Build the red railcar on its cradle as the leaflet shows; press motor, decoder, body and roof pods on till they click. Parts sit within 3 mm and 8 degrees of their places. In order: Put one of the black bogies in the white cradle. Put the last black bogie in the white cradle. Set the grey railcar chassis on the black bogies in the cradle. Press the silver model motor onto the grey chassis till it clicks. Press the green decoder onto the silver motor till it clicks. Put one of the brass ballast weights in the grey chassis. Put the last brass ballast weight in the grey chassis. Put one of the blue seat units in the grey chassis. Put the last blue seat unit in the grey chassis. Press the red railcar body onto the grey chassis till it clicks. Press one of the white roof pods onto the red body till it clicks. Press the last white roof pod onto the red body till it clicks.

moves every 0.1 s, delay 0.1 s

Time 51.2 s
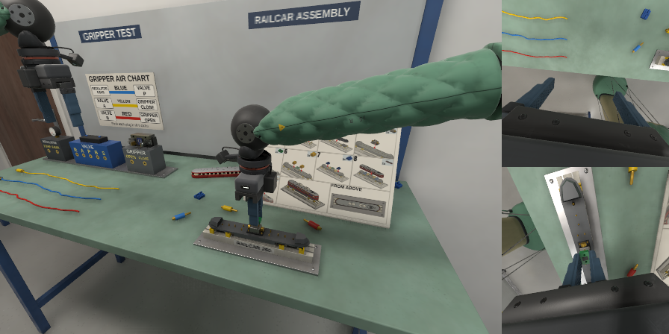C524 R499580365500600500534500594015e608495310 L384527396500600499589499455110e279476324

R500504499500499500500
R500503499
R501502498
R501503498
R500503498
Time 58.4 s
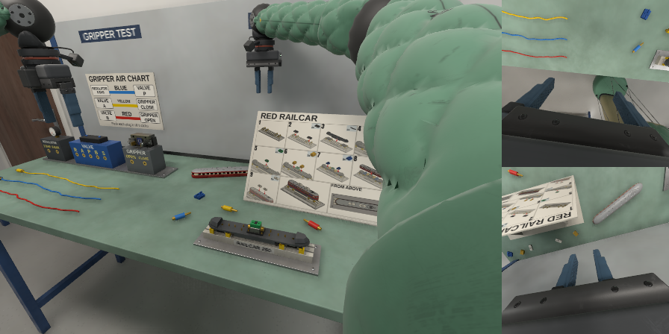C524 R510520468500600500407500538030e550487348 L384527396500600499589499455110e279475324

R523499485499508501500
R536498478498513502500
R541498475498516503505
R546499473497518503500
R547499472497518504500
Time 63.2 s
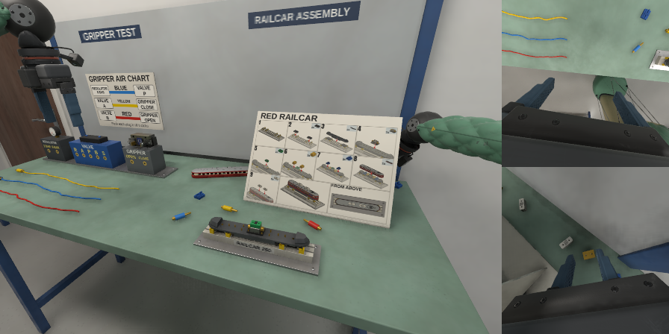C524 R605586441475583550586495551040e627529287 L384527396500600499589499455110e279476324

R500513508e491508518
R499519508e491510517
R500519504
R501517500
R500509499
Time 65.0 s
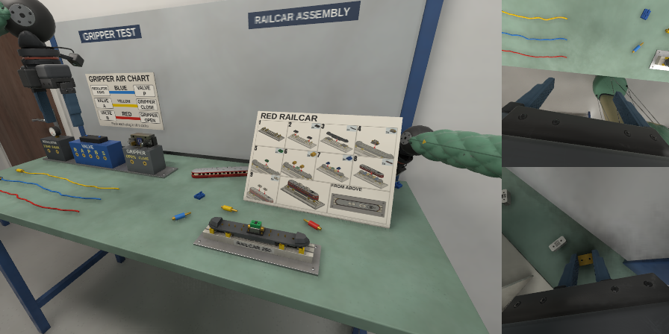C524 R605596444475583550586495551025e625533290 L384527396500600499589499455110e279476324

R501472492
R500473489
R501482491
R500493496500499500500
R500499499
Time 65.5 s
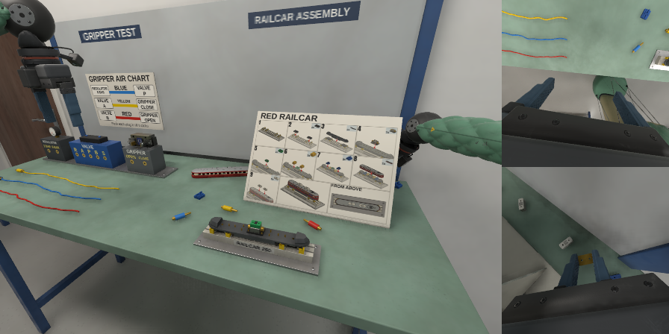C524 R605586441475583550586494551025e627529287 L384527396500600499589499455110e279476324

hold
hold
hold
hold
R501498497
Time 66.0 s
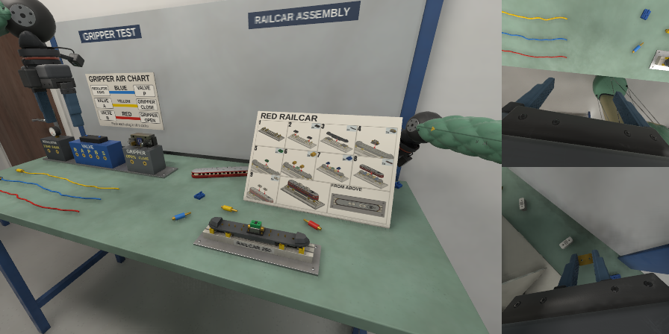C524 R605586441475583550585494552025e627529287 L384527396500600499589499455110e279476324

hold
hold
hold
R502496486502497502500
R504493473505493504500
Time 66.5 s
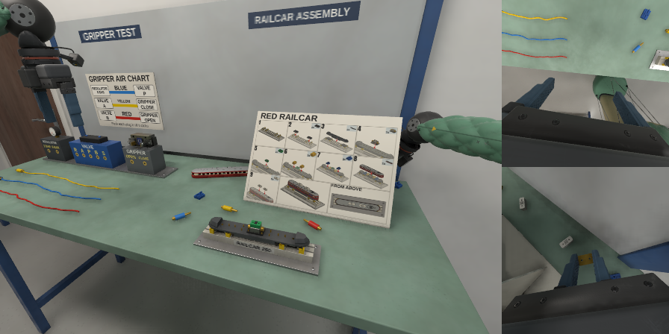C524 R605586441475583550585494552025e627529286 L384527396500600499589499455110e279476324

R507491458506490507500
R506490451506489507500
R505489445504490506500e513510456
R502490442501491504500e512502455
R497489442497493500500
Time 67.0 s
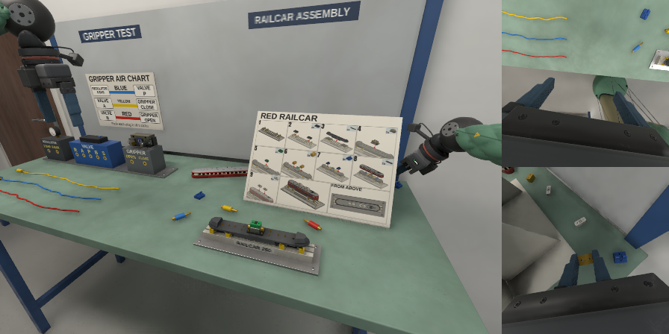C524 R609582421460576552577497564025e635534265 L384527396500600500589499455110e279475324

R493491443494496496500
R489488443491500493500
R483490444488502491500
R474490450488501490500e503479480
R466492457490499491500
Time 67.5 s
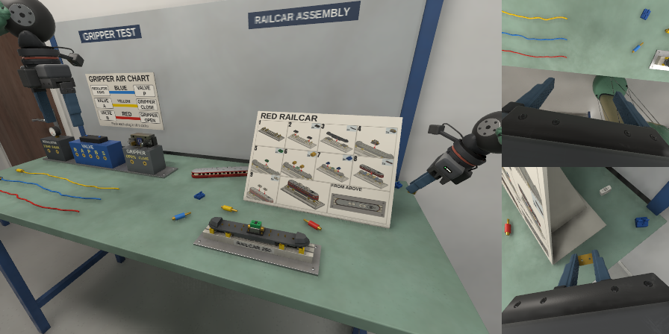C524 R605577391465584541574498567025e641527243 L384527396500600499589499455110e279476324

R457493466493497494500
R451495475496496497500
R446495483499494499500
R444496488501492501500e499497512
R441496490502491502500
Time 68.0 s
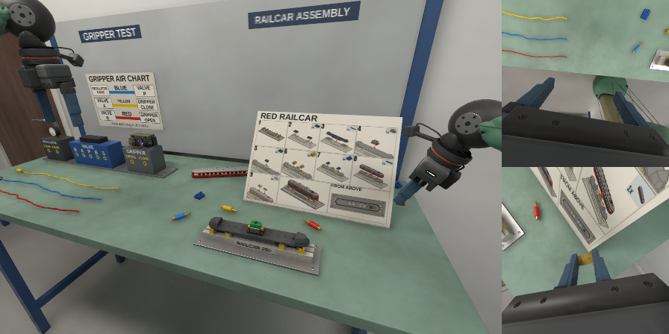C524 R584574375472591531570497571025e641522238 L384527396500600499589499455110e279476324

R442496492502491503500
R443496492502491503500
R442497492503491503500
R443497492503492503500e497503524
R443496492502492504500e496501527
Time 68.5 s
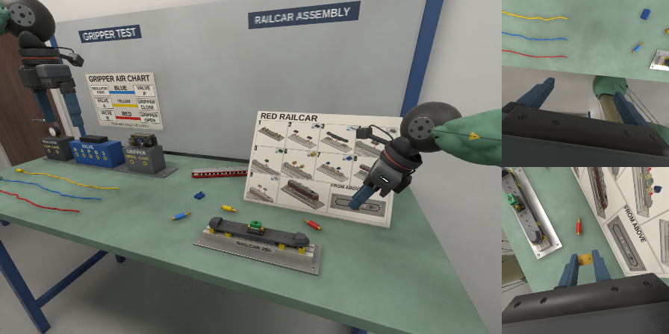C524 R554573370464588530558496581025e640522246 L384527396500600499589499455110e279476324

R443496492502491503500e495502531
R442497492502491503500e494504533
R444498492502491503500e493504534
R443500491502491504500e491505536
R448506492502492504500e490507535
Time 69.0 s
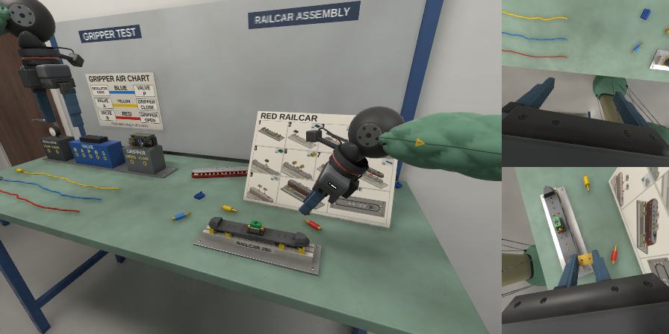C524 R524572365455585526545496589025e637523261 L384527396500600499589499455110e279476324

R456513493501494503500e490512532 Le502503507
R473519495501496502500e493516521
R490521497e496514510
R500514498e499510503 Le502500505
hold
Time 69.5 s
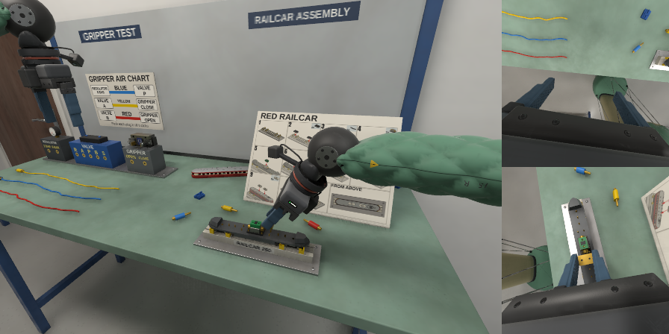C524 R505580363449583523537496593025e633527273 L384527396500600499589499455110e279476325

R501498499
hold
hold
hold
R501499499
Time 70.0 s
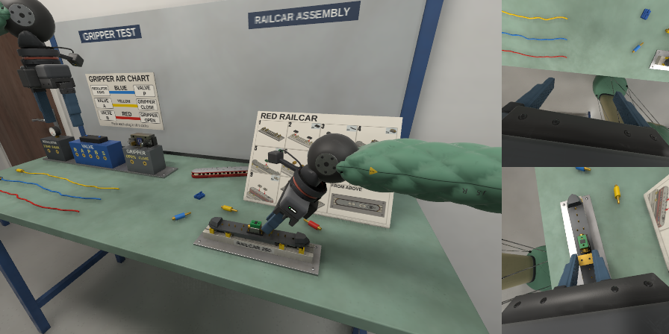C524 R505581362449583523537496593025e633528273 L383527396500600499589499455110e279475324

hold
R501499499
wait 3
R500502499500499500500
R500505500500498500500
R500505499500498500500
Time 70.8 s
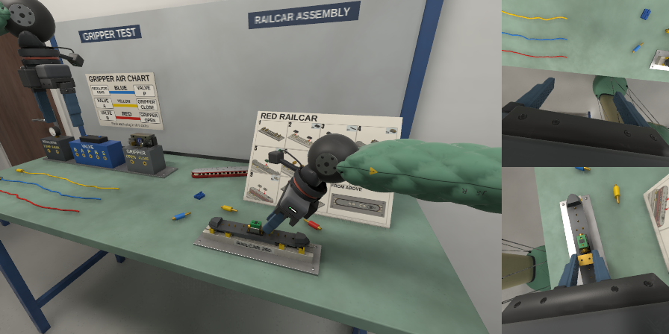C524 R505582363449583523536496593025e633529273 L384527396500600499589499455110e279475324

R500504499
R500503498
R500503499
R501502499
R501502498
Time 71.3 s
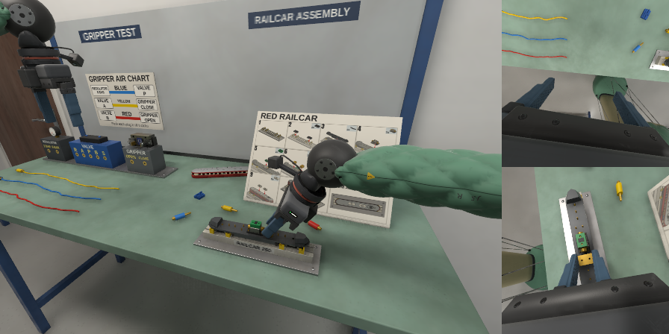C524 R505585363449583522535497594025e633530273 L384527396500600499589499455110e279475324

hold
hold
Le501509510
R500501499 Le498524516
Le496535520
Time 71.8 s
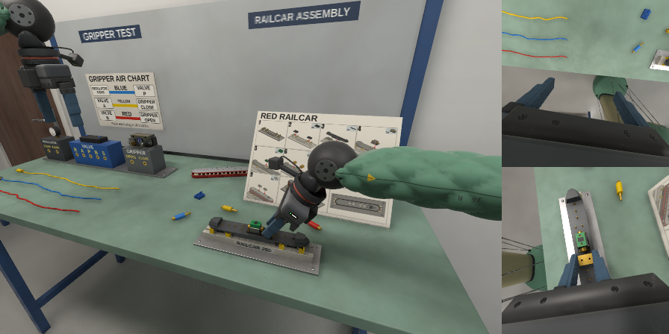C524 R505585363448583522535497594025e633531273 L384527396500600499589500455110e279476325

Le497539522
Le498538522
Le499537521
Le501536521
Le502535520
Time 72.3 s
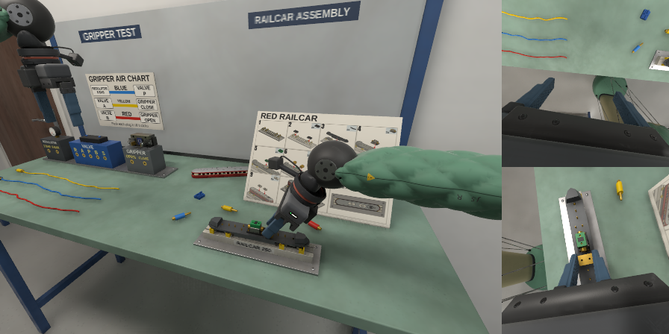C524 R505585363449583522535497594025e633531273 L384527396501600500589499455110e277493332

Le503532519
Le505530519
Le504526516
Le504525515
Le504523514
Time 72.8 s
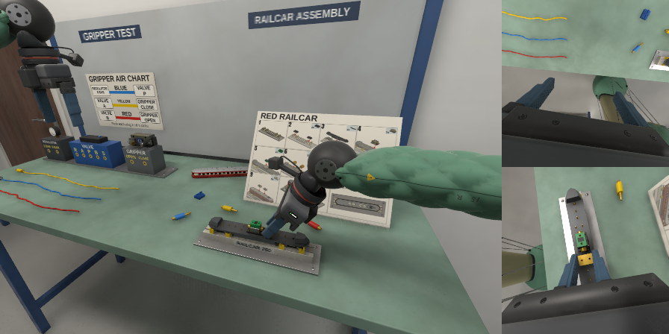C524 R505585363449583522535497594025e633531273 L384527396501600499589499455110e277505338

Le504520513
Le504517512
hold
Le504512510
hold
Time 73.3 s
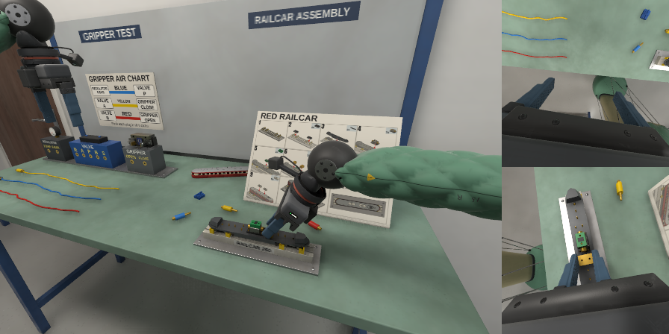C524 R505585363449583522535497594025e633531273 L384527396500600500589499455110e277512341

Le503511509
hold
Le503510509
hold
hold
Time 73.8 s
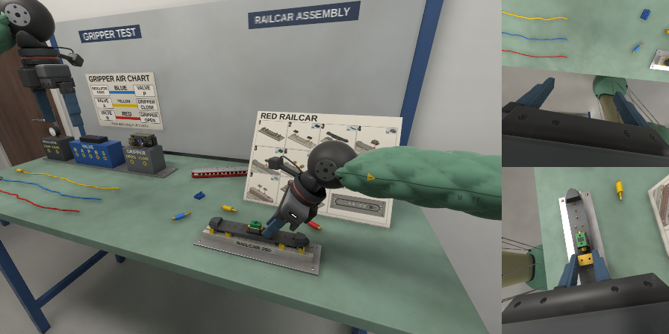C524 R505585363449583522535497594025e633531273 L384527396500600499589499455110e278515342

Le502506508
hold
hold
hold
R500501499500500500514
